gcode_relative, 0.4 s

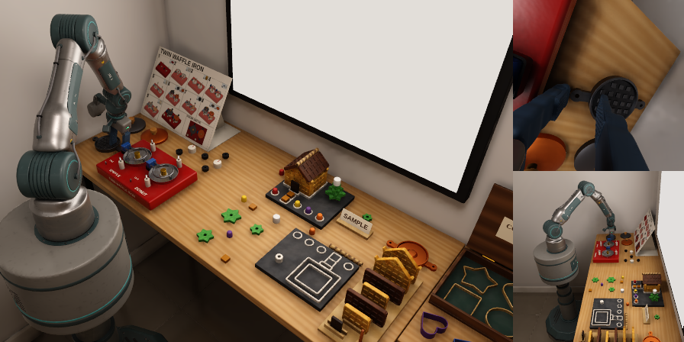R 402 449 34, -9 28 -96, -26 92 29, 46. Base. Camera -216 -1058 1139, 52 57 -63, 74 -67 0

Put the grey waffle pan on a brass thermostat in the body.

G91 G1 X0.2 Y-0.5 Z-9.9
